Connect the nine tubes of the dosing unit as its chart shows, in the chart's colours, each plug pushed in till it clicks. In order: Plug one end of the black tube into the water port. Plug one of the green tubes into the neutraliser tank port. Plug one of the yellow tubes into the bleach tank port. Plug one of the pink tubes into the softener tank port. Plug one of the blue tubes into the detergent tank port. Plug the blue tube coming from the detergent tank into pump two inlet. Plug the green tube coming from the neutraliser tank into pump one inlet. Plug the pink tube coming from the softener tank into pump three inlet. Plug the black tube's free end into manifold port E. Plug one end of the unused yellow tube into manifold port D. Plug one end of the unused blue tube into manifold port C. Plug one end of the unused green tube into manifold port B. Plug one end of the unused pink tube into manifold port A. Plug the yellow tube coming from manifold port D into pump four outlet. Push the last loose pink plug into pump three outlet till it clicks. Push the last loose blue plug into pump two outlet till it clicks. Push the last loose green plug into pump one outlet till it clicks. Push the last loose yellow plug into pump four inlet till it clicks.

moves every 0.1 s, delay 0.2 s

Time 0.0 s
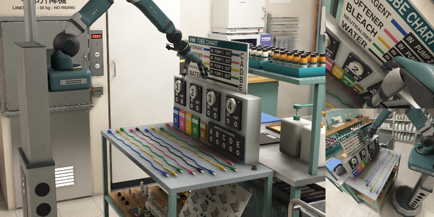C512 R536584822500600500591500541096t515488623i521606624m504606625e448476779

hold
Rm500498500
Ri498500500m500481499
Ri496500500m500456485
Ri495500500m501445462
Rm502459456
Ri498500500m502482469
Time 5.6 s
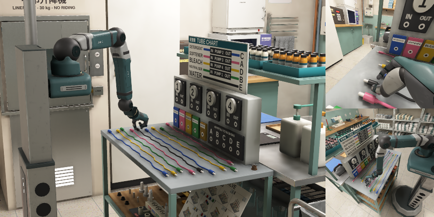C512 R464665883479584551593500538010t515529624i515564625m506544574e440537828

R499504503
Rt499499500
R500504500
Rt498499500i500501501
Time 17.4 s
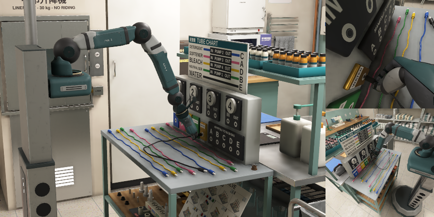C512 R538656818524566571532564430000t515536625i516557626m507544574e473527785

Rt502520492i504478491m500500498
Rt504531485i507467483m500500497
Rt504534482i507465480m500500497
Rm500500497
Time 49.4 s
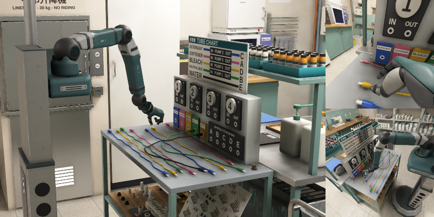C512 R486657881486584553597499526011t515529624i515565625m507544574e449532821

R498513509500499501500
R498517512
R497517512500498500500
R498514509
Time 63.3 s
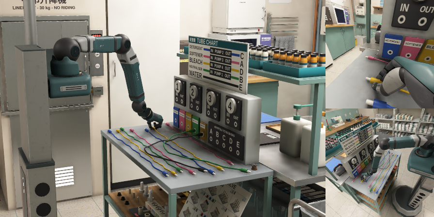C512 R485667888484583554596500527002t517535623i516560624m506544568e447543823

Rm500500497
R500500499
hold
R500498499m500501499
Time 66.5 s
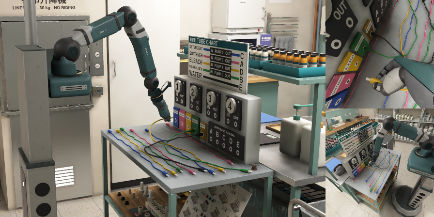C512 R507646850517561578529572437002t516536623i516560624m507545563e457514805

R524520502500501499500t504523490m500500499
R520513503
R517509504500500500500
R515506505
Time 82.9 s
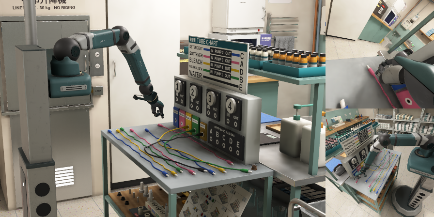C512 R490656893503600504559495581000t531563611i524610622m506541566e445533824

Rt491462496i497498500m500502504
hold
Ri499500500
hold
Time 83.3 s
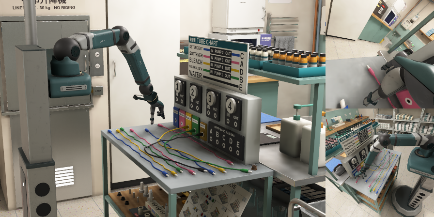C512 R490656893503600504559495581068t516491624i516605624m506543573e445533824

hold
hold
hold
hold
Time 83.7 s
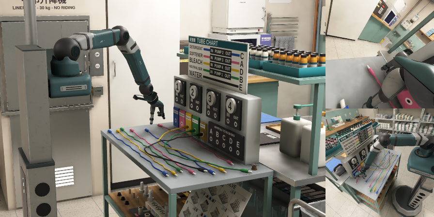C512 R490656893503600504559495581072t516488623i515606624m506543574e445533824

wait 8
R501500500501502502500t500515502i500491502
R502500501503505503500t500518502i500489502
R502500501504507503500t500516501i500487501
R503500501505507504500t500511500i500489500
R503501501505508504500t500512500i500490500
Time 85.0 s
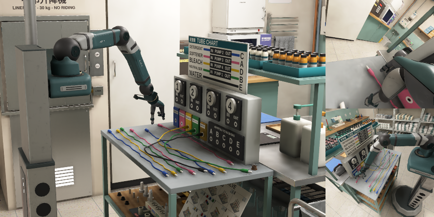C512 R491656894500600507564495577050t516504625i515594626m506543574e445534824

R504501502506510505500t500514500i500489500
R504500502507511506500t500512500i500490500
R504500502508511506500t500510500i500489500
R504500502508511505500t500508500i500488500
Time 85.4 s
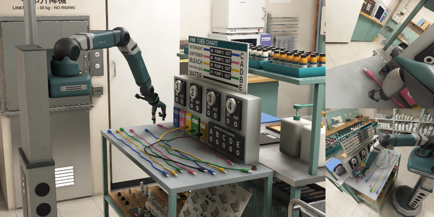C512 R492656895493598517575494565026t516520625i515579626m506543574e446535823

R504501502507510505500t500500499i500496499
R505501502507510506500t501513497i502484497m500500498
R504501501508511506500t500503499i500495499m500500501
R504501501508511506500t501515496i502484496m500500498
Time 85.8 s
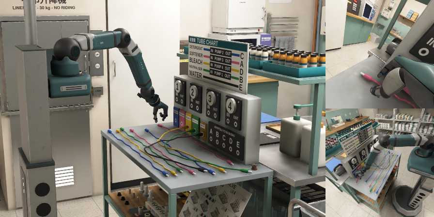C512 R494657896489596527584494554016t516526624i516569625m506544574e447537823

R504501502507510506500t499497501i499502501m500500501
R504500502507509506500t500507498i500493498m500500499
R504501501507509505500t499493502i498507502m500500502
R503501501507508505500m500500501
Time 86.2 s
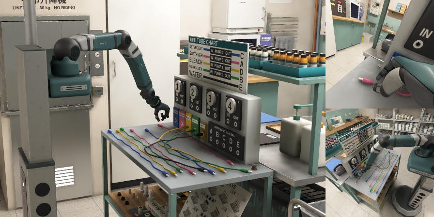C512 R495657897486591539591497541005t516533623i516561624m506543573e447538823

R503501501506507504500
R502500501504505503500
R502500500503504503500
hold
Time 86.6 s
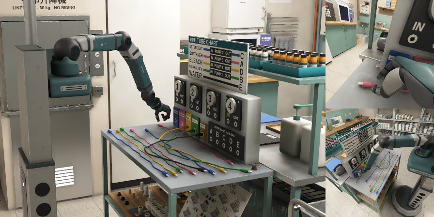C512 R496657898484586548595500531011t515528624i515565625m506543574e448540823

R501500500501501500500
hold
hold
R499507504
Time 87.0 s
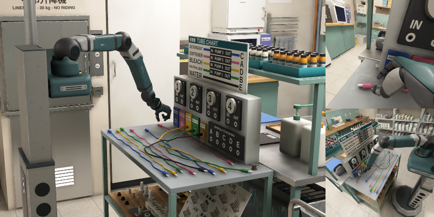C512 R496657898484585550596500529012t515527624i515565625m506543574e448540823

R497514508501499500500
R496518511
R497518512501499500500
R497515509
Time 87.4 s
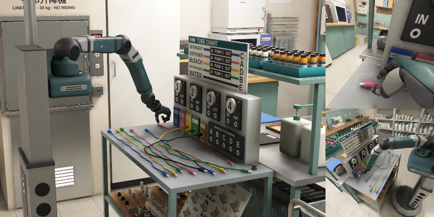C512 R495662902484585551595500530012t515527624i515565625m506543574e447546823

R498510505501500500500
R499507504501500500500
R499506503
R499504502
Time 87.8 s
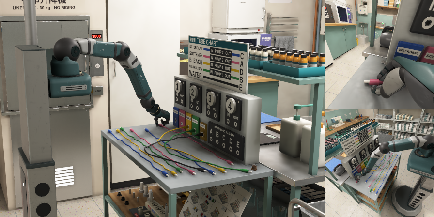C512 R494666905483584552595500530012t516528624i515565625m506543574e446553824

Rt500503500i501497500
Rt500510498i501491498m500500497
Rt500516496i502485496
Rt500516495i502485495m500500497
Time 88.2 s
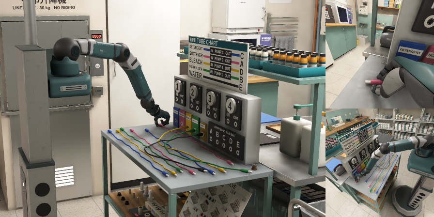C512 R494667905483584552595500531008t517530624i516562625m506543574e445554824

Rt501523491i504478490m500500497
Rm500500497
R500502499t501523491i504478490m500500497
R500501499m500500497
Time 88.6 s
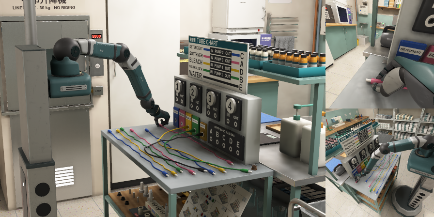C512 R494667905483584552595500531002t517534623i516559624m506544569e445554824

R500500499m500500497
R500499499
R501497499m500500497
R501496500t500517494i503484494
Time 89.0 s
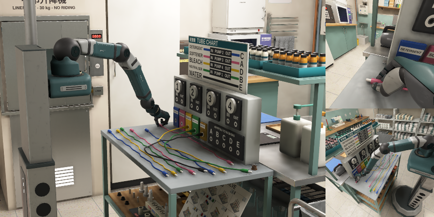C512 R494667905483584552595500531002t517534623i516559624m506544566e445554824

R500495500t499509498i501492498m500501497
R500496500t499508498
R500497500m500501499
Rt500511497i502489497
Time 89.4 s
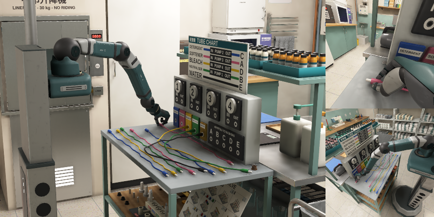C512 R494665905483584552595500531004t516534624i516560624m506545563e445552824

hold
hold
R498491496
R496481492
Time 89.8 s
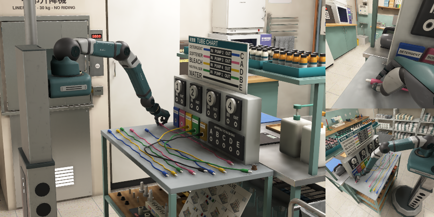C512 R494665905483584552595500531004t516534624i516560625m507545562e445552824

R494471486501502502500
R493467481501506505500
R492467477502511511500t500513496i502487496
R492471474504517517500t500516495i502485495
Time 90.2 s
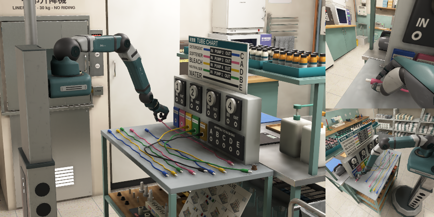C512 R492654900483583553596503527004t516534624i516560625m507545562e446537823

R493479474505523521500t501518493i503482493
R495486474505526524500t501521492i503479491
R495490474505528524500t502523491i504477490
R495491474505529523500t502525489i505475488
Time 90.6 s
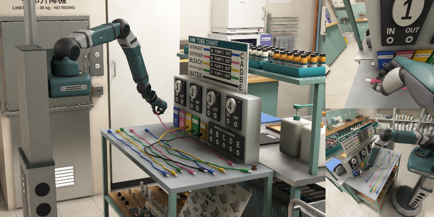C512 R489644888478572566594534494003t516534624i516559625m507545562e446522820

R495491474504529522500
R495491475503530522500t502526489i505474488
R495491475503530521500
R495491475502531519500
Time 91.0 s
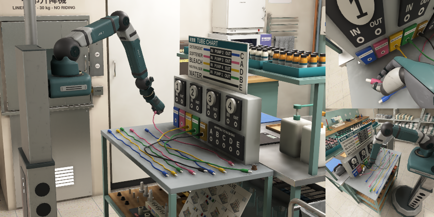C512 R488640879487563577573559465002t516535624i516559625m507545562e446513817

R496492476502531518500t502524491i504477490
R500495479501530516500t502525490i504475489
R511507484500524513500t502523491i504477490
R523519491499518508500t502521492i501479491
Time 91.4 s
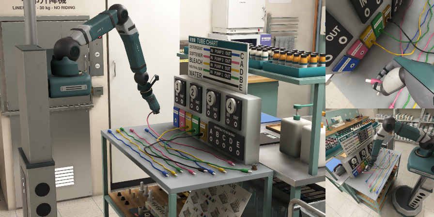C512 R487637869508559580530575441002t515535624i518559625m507545562e445506813

R531527497499511504500t502513496i501486495
R533529500499505502500t502511496i502488496
R532527502499502500500t502513496i502487496
R529523503t502516494i503484494
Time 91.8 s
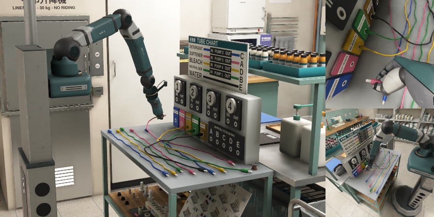C512 R498647868516561577517575437003t516534624i516559625m507545562e451517814

R525518504499501500500t501519493i503481492
R522513504t502522492i504479491
R518508505t501520492i503481492
R515506505500500499500t501517494i503484494
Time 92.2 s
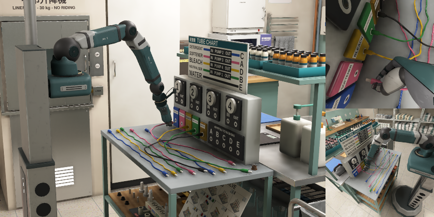C512 R509655870517563576516575435003t517534624i516559625m507545562e456529814

R509503503t501512496i502489496
Rt500512496
hold
hold
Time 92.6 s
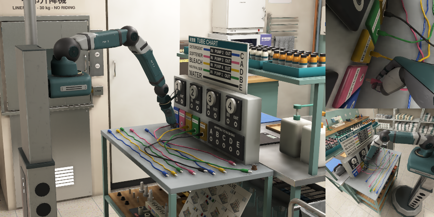C512 R513656871517562576517574435003t517534624i516560625m507545562e457533813

hold
hold
R503499501500502501500
R505499502500503502500
R506499502499503502500
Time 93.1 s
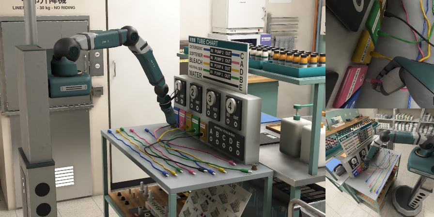C512 R513656871517562576516575435003t517534624i516560625m507545562e457533813

R506500502
R505500502
R504500502
R504499502
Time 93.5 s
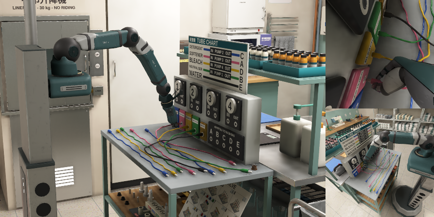C512 R516656872518563575513574434003t516534624i516560625m507545562e457535813

R504499501
hold
R501500501t502513496i502486495
R501500501t502516495i502483494
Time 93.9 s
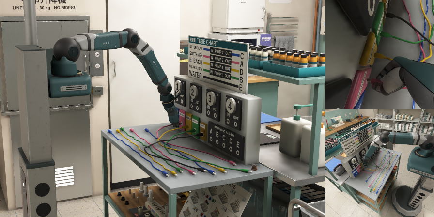C512 R517656873518563575513574434003t516534624i516560625m507545562e457536813

Rt503518493i503481492
Rt503523491i504476490
R501500501t504526489i505474488
R502500502t504527488i505472487
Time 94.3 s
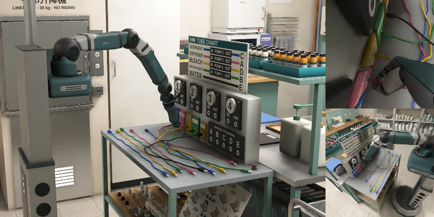C512 R517656873518563575513574434002t516535624i517559625m507545562e457536813

Ri503472486
R502500502
R502500502
hold
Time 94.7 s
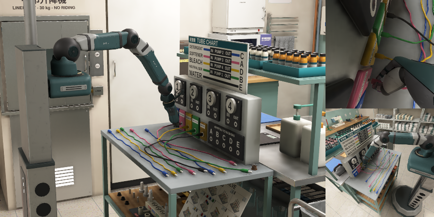C512 R517656873518563575513574434002t516535624i516559625m507545562e457536813

R503500503
R505500504
R506499504
R507499504
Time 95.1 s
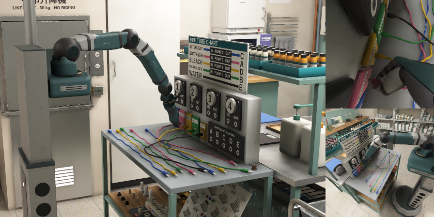C512 R518656873518564575512574434001t515536624i516559625m507545562e457537813

hold
hold
hold
hold
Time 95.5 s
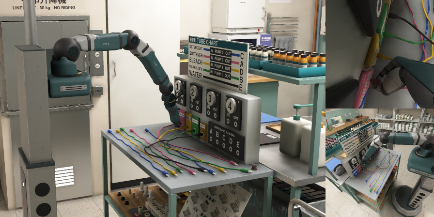C512 R519656874518564575512574434001t515536624i516559625m507545562e458538813

R502500501t503514496i503485495
R500500500t500501500i500499500
R499500500501499499500t500498500i500502500
R497501499502498498500t500496500i499504500
R493502497503497495500
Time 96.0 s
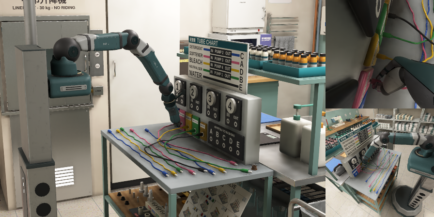C512 R519656874518563575513574434004t515534624i516561626m507545562e458537813

R490502496505495492500
R490502496505495492500t500498500m500499504
R492501497503496494500t500498500
R495501498502498497500m500499508
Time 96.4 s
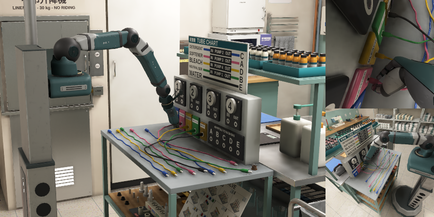C512 R516656873519558579523576439008t515531624i515564625m507545563e457534813

Rm500500505
hold
Rm500500502
Rt500504500i500495500m500500504
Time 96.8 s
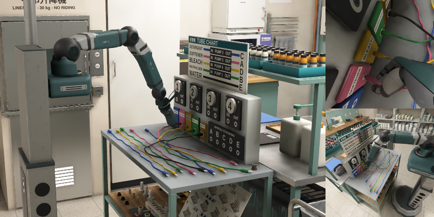C512 R514657872520555581527577442010t515529624i515564626m507544570e457533813

hold
R501501499i501494500
Rt500503500i501494500
R500501500t500503500i501494500
hold
